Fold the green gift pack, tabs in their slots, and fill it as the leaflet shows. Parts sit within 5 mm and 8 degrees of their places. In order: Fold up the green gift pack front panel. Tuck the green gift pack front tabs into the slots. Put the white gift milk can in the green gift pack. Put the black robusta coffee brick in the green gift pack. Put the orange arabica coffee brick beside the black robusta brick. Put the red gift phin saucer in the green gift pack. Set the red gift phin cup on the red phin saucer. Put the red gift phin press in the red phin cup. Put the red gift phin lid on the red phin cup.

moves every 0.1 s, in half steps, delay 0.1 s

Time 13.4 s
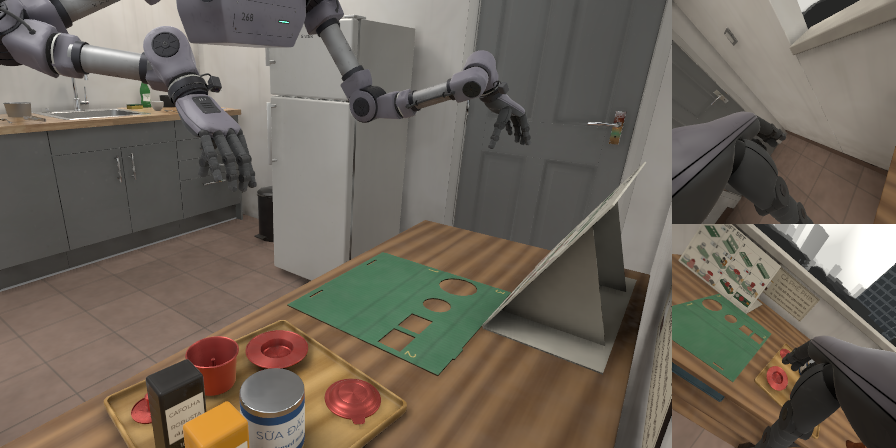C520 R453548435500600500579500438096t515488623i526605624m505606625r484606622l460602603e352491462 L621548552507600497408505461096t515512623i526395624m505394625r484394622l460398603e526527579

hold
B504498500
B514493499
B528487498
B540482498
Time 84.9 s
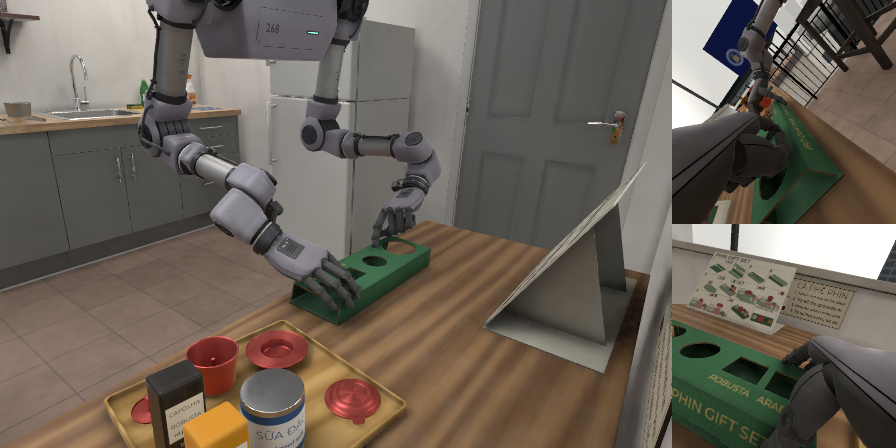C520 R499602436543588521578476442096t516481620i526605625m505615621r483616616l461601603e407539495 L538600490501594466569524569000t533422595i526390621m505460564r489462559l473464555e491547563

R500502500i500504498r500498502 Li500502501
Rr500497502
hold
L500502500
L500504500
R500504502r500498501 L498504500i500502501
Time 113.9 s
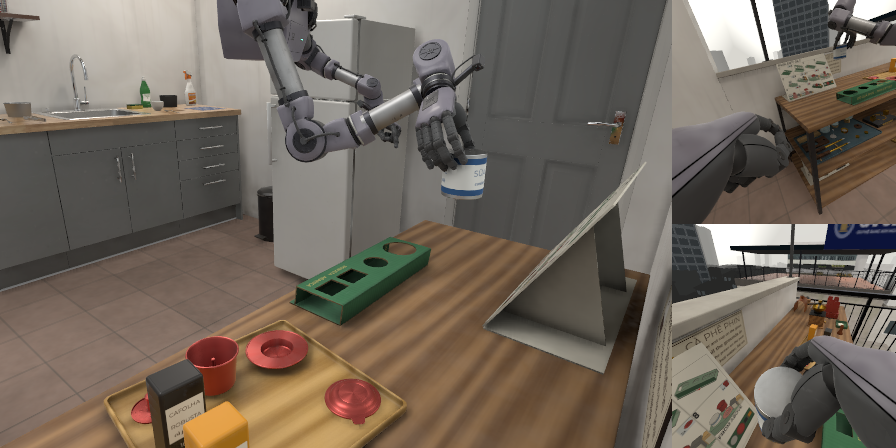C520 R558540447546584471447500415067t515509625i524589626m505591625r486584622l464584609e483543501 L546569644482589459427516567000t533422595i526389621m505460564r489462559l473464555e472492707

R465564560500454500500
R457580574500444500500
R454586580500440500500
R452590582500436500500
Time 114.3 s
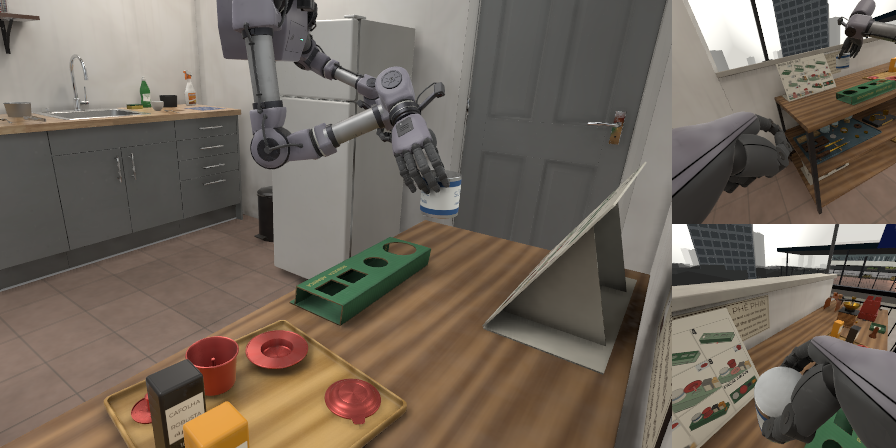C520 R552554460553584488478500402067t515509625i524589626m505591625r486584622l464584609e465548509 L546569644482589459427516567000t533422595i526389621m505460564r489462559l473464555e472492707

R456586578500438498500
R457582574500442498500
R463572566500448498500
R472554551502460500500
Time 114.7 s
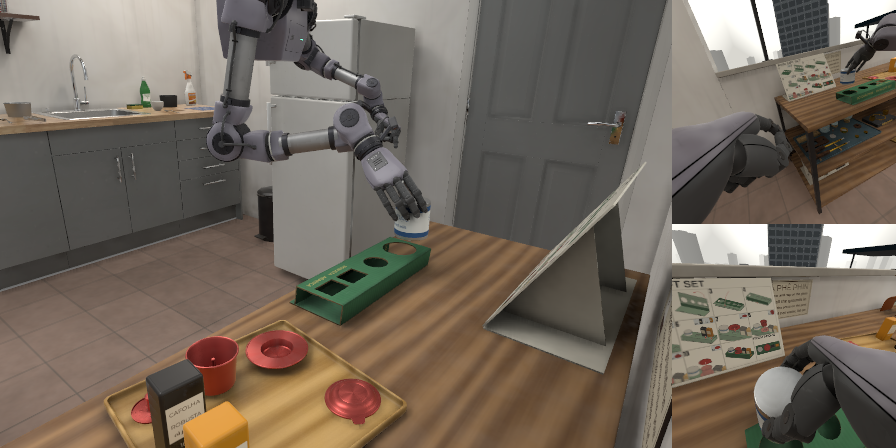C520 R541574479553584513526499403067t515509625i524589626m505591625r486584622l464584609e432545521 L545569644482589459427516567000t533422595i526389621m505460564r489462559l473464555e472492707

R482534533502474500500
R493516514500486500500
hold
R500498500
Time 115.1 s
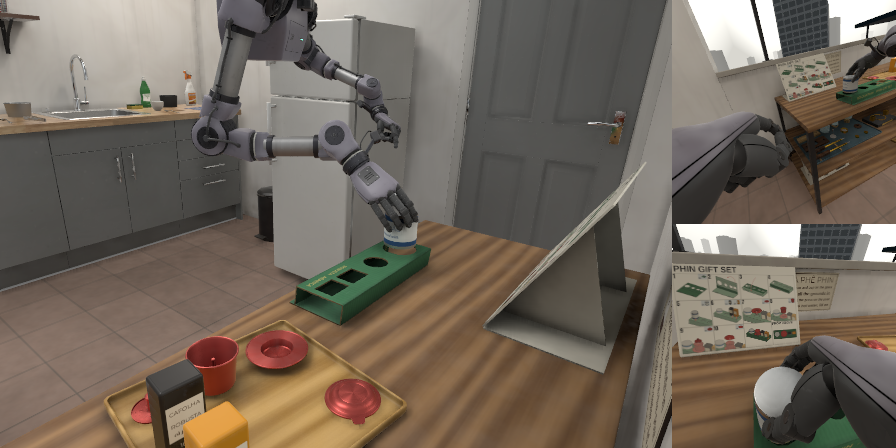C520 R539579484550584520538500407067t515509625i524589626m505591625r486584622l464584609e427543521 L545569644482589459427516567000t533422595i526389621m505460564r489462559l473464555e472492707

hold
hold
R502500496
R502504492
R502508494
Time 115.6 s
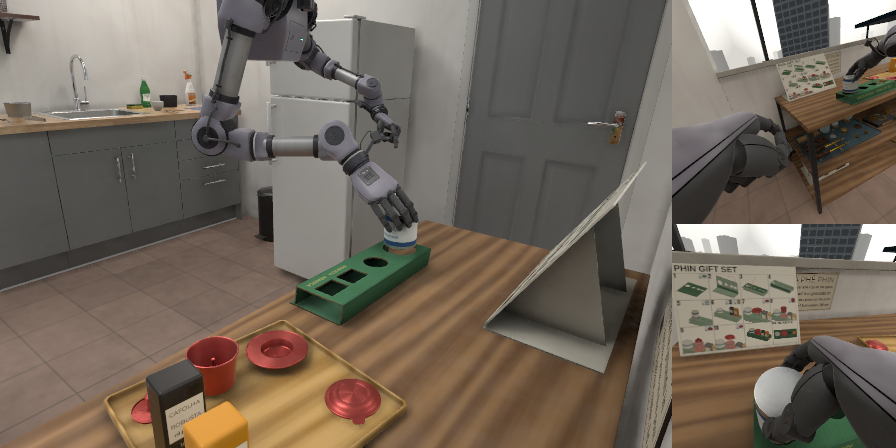C520 R539580484550584520537500407067t515509625i524589626m505591625r486584622l464584609e427543520 L545569644482589459427516567000t533422595i526389621m505460564r489462559l473464555e472492707

R500510496
R500508498
R500508500
R500510500
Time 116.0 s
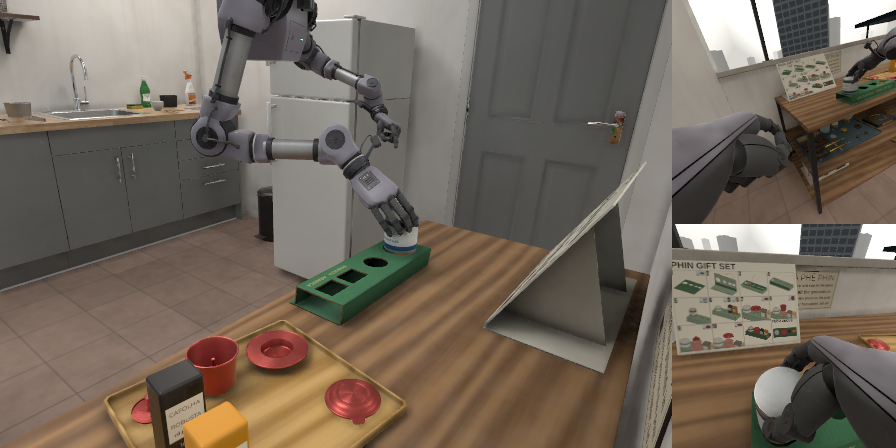C520 R539582483550584520537500407067t515509625i524589626m505591625r486584622l464584609e427543520 L545569644482589459427516567000t533422595i526389621m505460564r489462559l473464555e472492707

R500510500
R500508500502500500500
R498508500
R498508500500500502500
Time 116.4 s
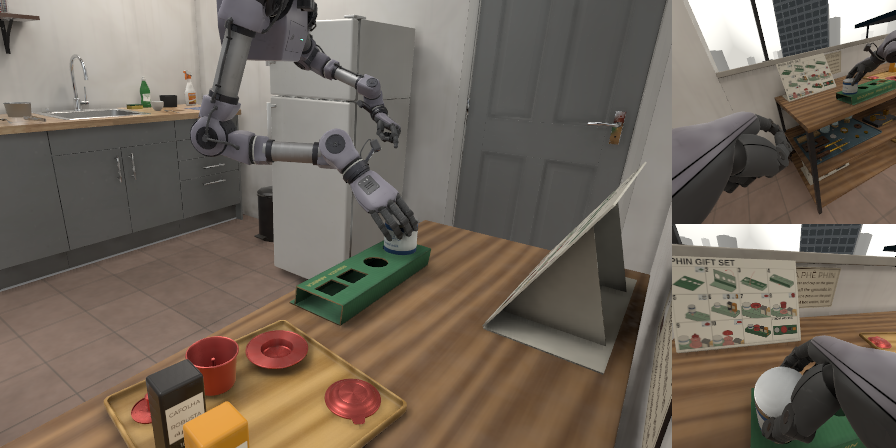C520 R539584483550584521538501407067t515509625i524589626m505591625r486584622l464584609e427543519 L545569644482589459427516567000t533422595i526389621m505460564r489462559l473464555e472492707

R498508500500500502500
R500508500
R500510500
R500510500
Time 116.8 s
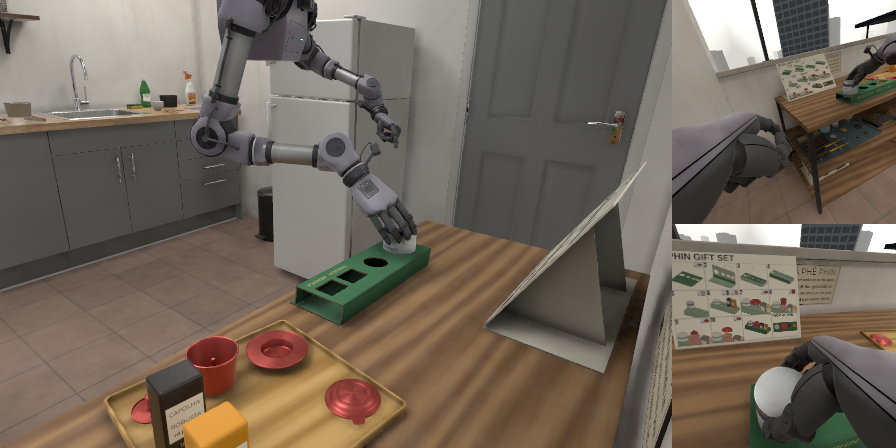C520 R539587483550584521538501407067t515509625i524589626m505591625r486584622l464584609e427543520 L545569644482589459427516567000t533422595i526389621m505460564r489462559l473464555e472492707

R500508500
R500508498
R498510498
R500510500
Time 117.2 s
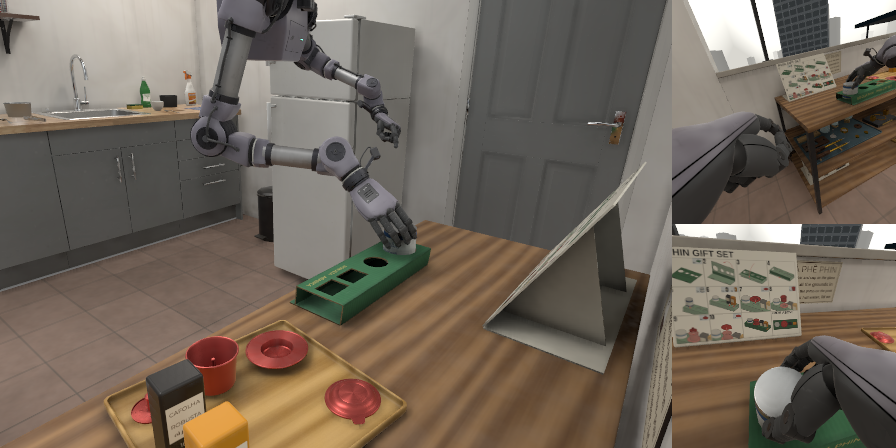C520 R539589483550584521538501407067t515509625i524589626m505591625r486584622l464584609e427543519 L545569644482589459427516567000t533422595i526389621m505460564r489462559l473464555e472492707

R500508500
R500508500
R500508500
R500504500
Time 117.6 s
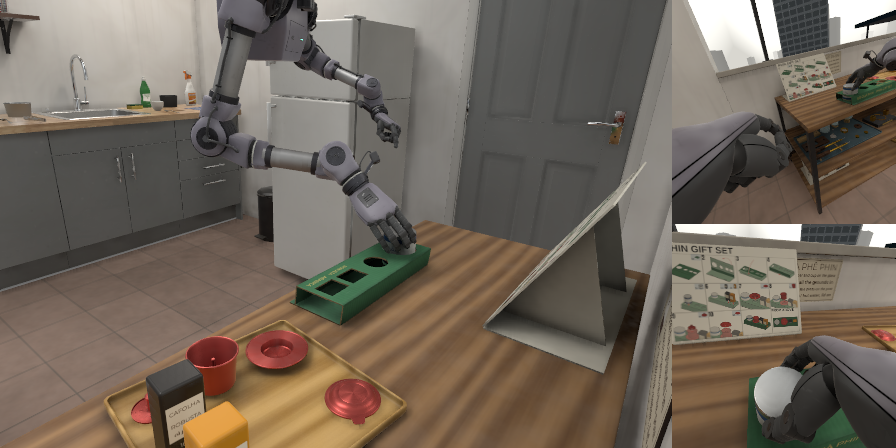C520 R539592483549584521538501407067t515509625i524589626m505591625r486584622l464584609e427543519 L545569644482589459427516567000t533422595i526389621m505460564r489462559l473464555e472492707

R500500500
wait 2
R500502500t502515499i500492500m500494500r500499500
Rt499500500i500499500m500499500r500499500
Rt500499500i500501500m500501500r500501500l500501500
Ri500501500
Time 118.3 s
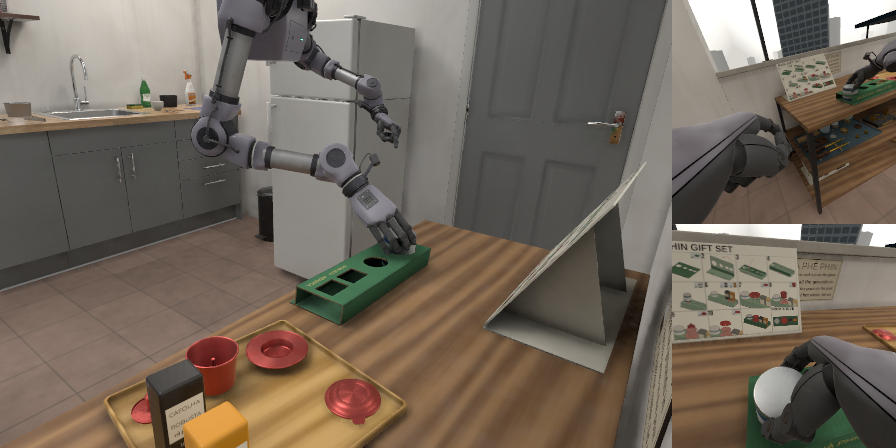C520 R539592483550584521537501407071t515506625i525591626m505592625r486585622l464585609e428543519 L546569644482589459427516567000t533422595i526389621m505460564r489462559l473464555e472492707

Rt500501500i500501500m500501500r500502500l500502500
Rt500499500i500501500m500501500r500502500l500502500
Rt500495500i500505500m500505500r500505500
Rt500489500i501508500m500508500r499511500l498509498
Rt500491500m500506500r499510500l498509497
Ri500502500m500502500
Rm500498500l500502499
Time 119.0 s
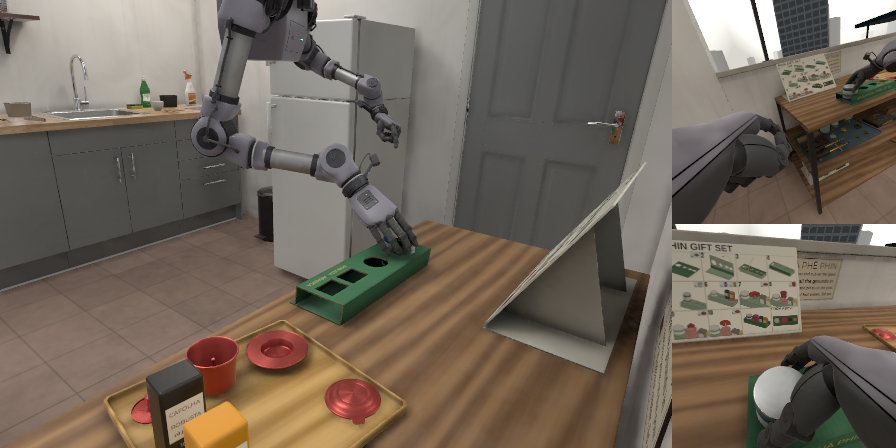C520 R539593483550584521538501407088t515496625i525599626m505599625r485596622l462595607e428543519 L546569644482589459427516567000t533422595i526389621m505460564r489462559l473464555e472492707

Rt500501500i500498500r500501500
R500498500
R500496500
R500486500
R500470500
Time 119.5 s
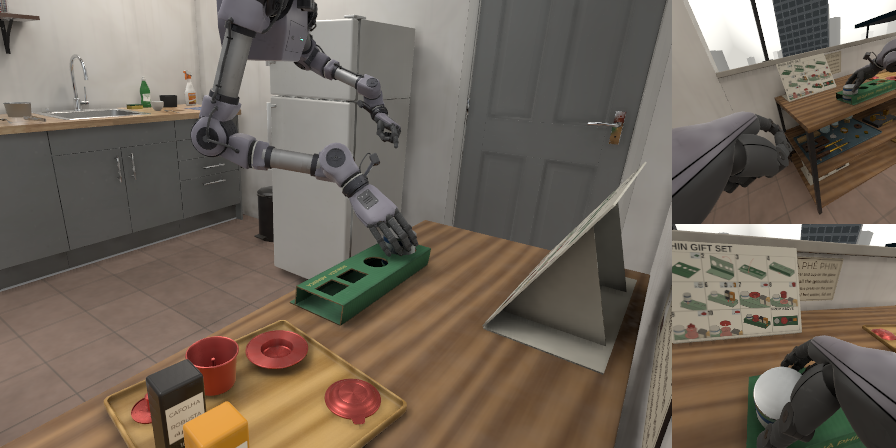C520 R539592483550584521538501407085t515497625i525597626m505598625r485597622l462595606e427543519 L546569644482589459427516567000t533422595i526389621m505460564r489462559l473464555e472492707

R500448500
R500422500
R500398498
R502384498
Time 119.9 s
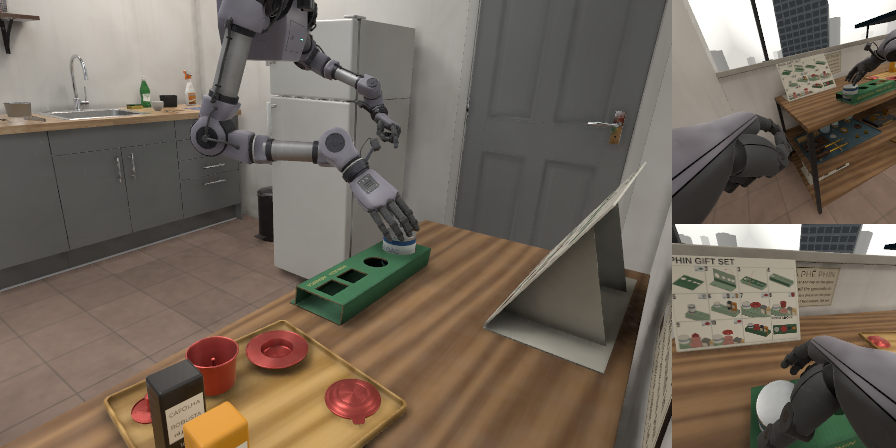C520 R539581483550584521537501407085t515497625i525597626m505597625r485597622l462595606e427543520 L545569644482589459427516567000t533422595i526389621m505460564r489462559l473464555e472492707

R502378500
R500384502
R500404500
R502432500
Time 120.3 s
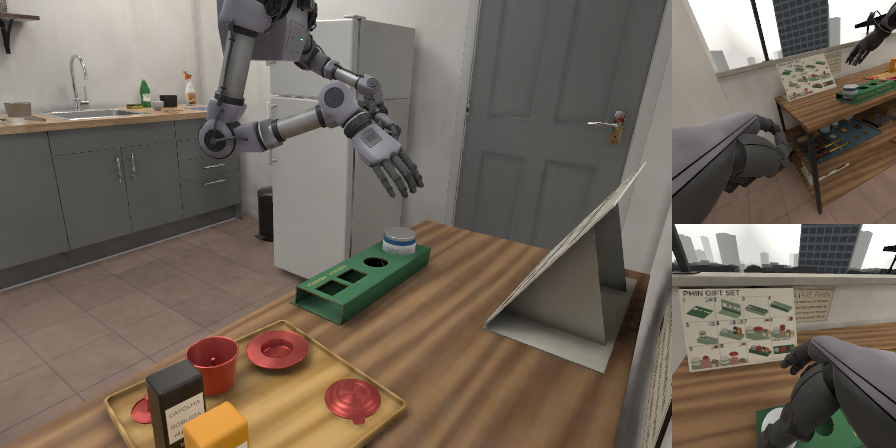C520 R539556483550584521537501407085t515497625i525597626m505597625r485597622l462595606e433545521 L546569644482589459427516567000t533422595i526389621m505460564r489462559l473464555e472492707

R502462500
hold
hold
hold
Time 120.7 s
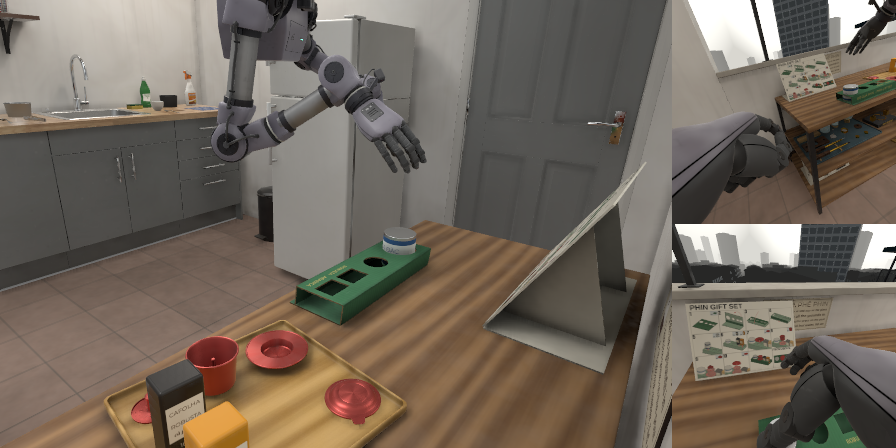C520 R539546483550584521538501407085t515497625i525597626m505597625r485597622l462595606e439546521 L545569644482589459427516567000t533422595i526389621m505460564r489462559l473464555e472492707

R500500500
B501498497
B502495489
B504489477
B506483464
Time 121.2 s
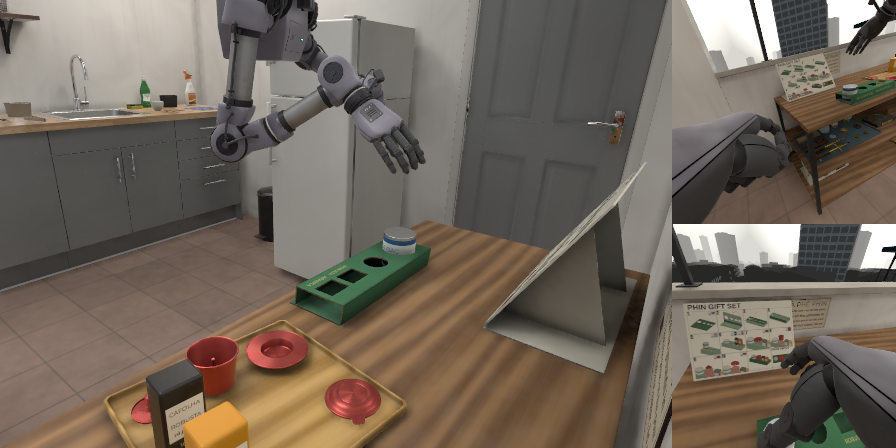C520 R537546480550584520535501407085t515497625i525597626m505597625r485597622l462595606e438546519 L547569641481589459429516568000t533422595i526389621m505460564r489462559l473464555e477492704

B507478453
B508473443
B509469435
B510466429
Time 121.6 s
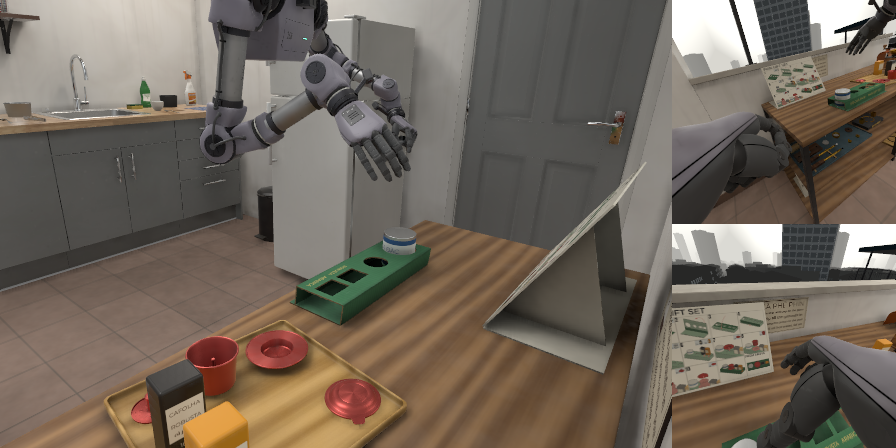C520 R527546462552584514524501403085t515497625i525597626m505597625r485597622l462595606e433546513 L557569620476589462438516577000t533422595i526389621m505460564r489462559l473464555e493492693

B511464426
B511463422
B511463423
B510464424
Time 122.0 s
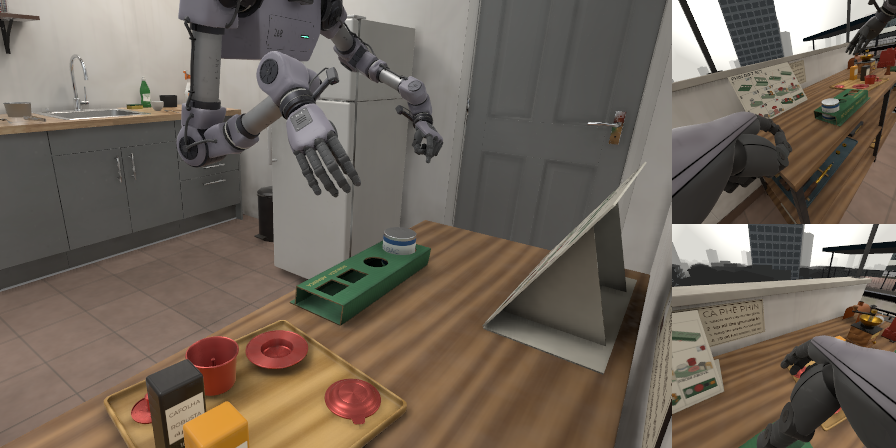C520 R503546432554584502502501400085t515497625i525597626m505597625r485597622l462595606e423546503 L567569580468589468456516589000t533422595i526389621m505460564r489462559l473464555e520492665

B510466429
B509469435
B508473444
B507478454
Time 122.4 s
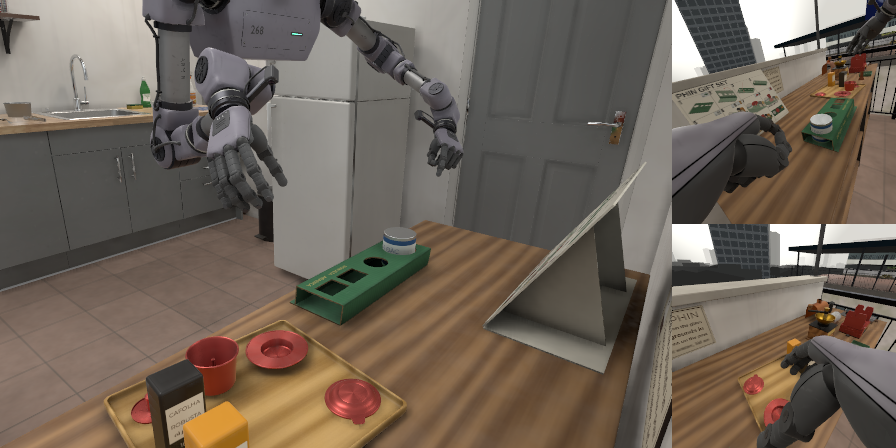C520 R473546410553584490480501402085t515497625i525597626m505597625r485597622l462595606e410546496 L568569540462589476477516596000t533422595i526389621m505460564r489462559l473464555e541492633

B506483463
B504489476
B502495489
hold
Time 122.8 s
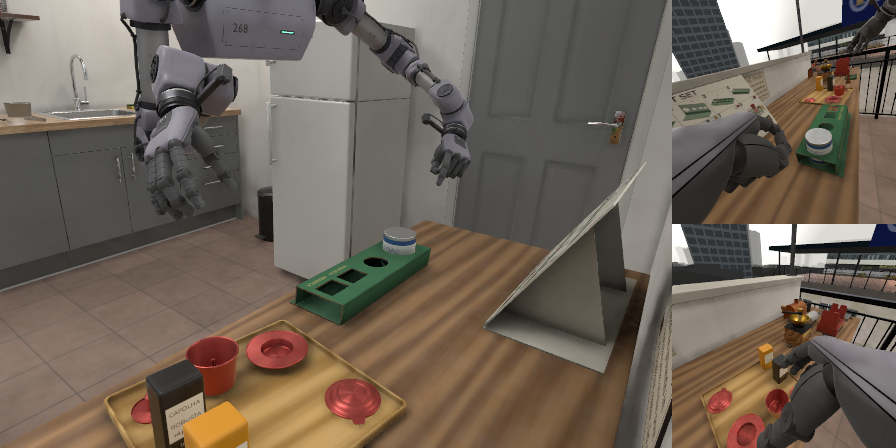C520 R455546400552584484469501405085t515497625i525597626m505597625r485597622l462595606e403546494 L564569518460589480488516598000t533422595i526389621m505460564r489462559l473464555e549492614

hold
hold
hold
R497506486500494500500t500499500l501494502
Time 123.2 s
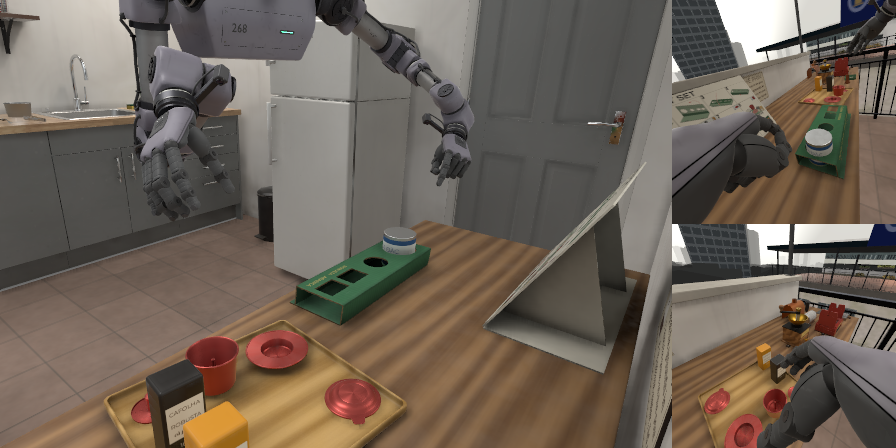C520 R455546400551584484469501405085t515497625i525597626m505597625r485597622l462595606e404546494 L565569518460589480488516598000t533422595i526389621m505460564r489462559l473464555e549492614

R497512470500486498500t500502500i500496500m500496500r500496500l502492503
R492518450500476496500t500506500i499493500m500492500r501493500
R491522438500472494500t500510500i499490500m500490500r501490500
R489524432502468494500i500496500m500495500r500495500
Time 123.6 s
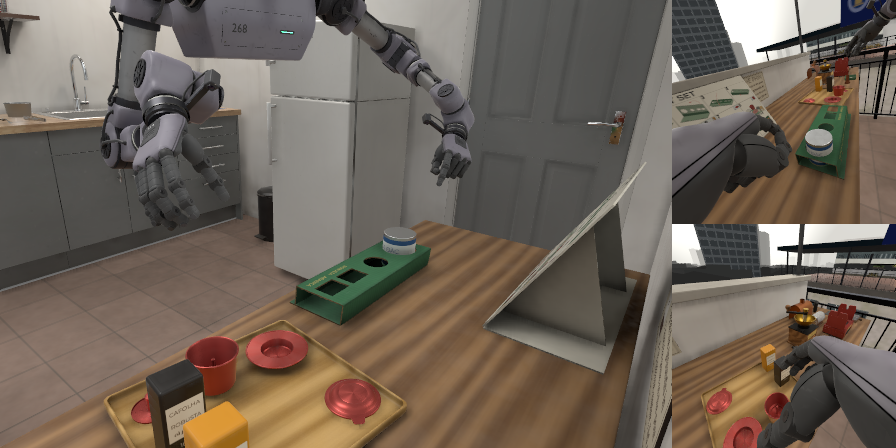C520 R455549395554584489478501402080t515499625i525593626m505594625r485594622l463588609e385544480 L565569518460589480488516598000t533422595i526389621m505460564r489462559l473464555e549492614

R491528426502464494500t500502500i500496500m500496500r500496500
R488532420502462494500i500501500m500499500
R488532416502460494500t500507500i500496500m500497500
R488532414502460494500t500501500i500499500m500499500
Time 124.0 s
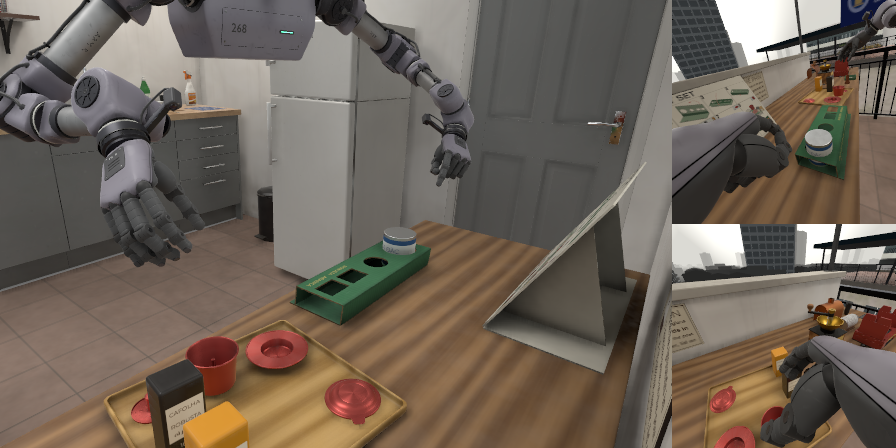C520 R452556377558581508509503400068t515505625i524588626m505587625r486587622l464587609e355516445 L564569518460589480488516598000t533422595i526389621m505460564r489462559l473464555e549492614

R490532412500462492500t500503500i500498500m500498500
R490532412500462492500t501513499i499492500m500496500
R488532410500460494500t500499500i500501500m500501500
R490530412500462494500i500502500
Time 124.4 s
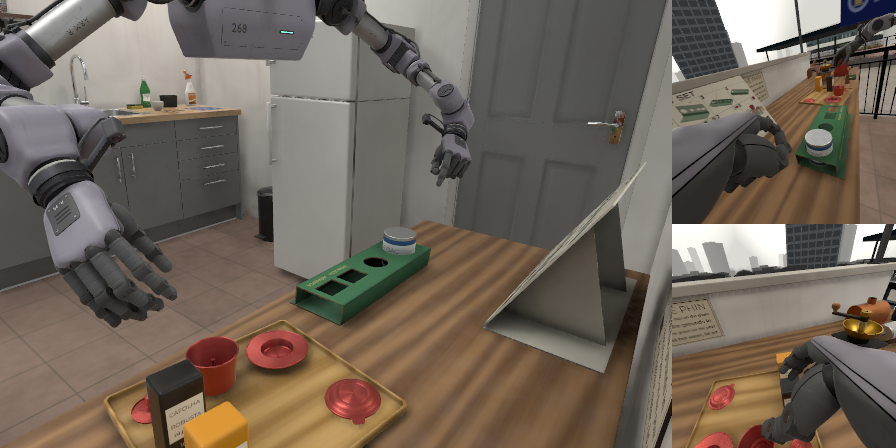C520 R450563359557578526537503407054t515514625i524582626m505584625r486587622l464587609e363514431 L564569518460589480488516598000t533422595i526389621m505460564r489462559l473464555e549492614

R494528424500464494500
R497524434500466494500m500501500
R495524440500470496500
R494520448500476498500
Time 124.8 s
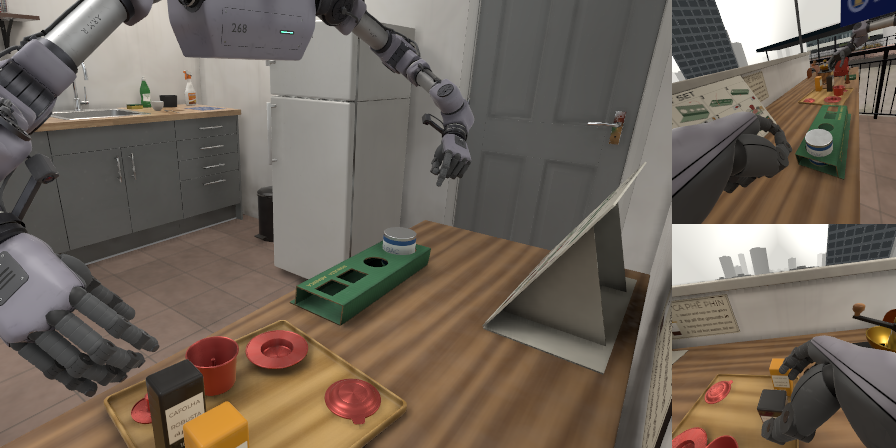C520 R448568345553575539558501419064t515507625i524586626m505587625r486587622l464587609e379518421 L565569518460589480488516598000t533422595i526389621m505460564r489462559l473464555e549492614

R496516460500482498500
R499510478498488500500
hold
R496504500500500502500
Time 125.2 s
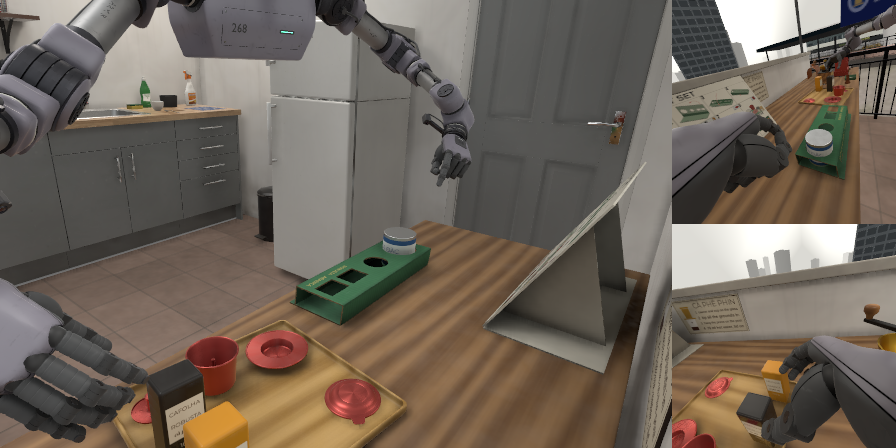C520 R448571337549574546570499428064t515507625i524586626m505587625r486587622l464587609e401511408 L565569518460589480488516598000t533422595i526389621m505460564r489462559l473464555e549492614

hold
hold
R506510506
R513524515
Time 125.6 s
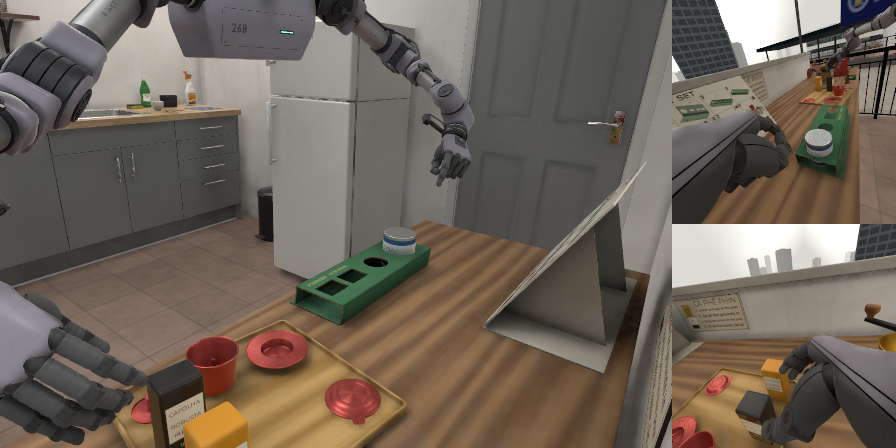C520 R447571337548574546569500428064t515507625i524586626m505587625r486587622l464587609e400511408 L564569518460589480488516598000t533422595i526389621m505460564r489462559l473464555e549492614

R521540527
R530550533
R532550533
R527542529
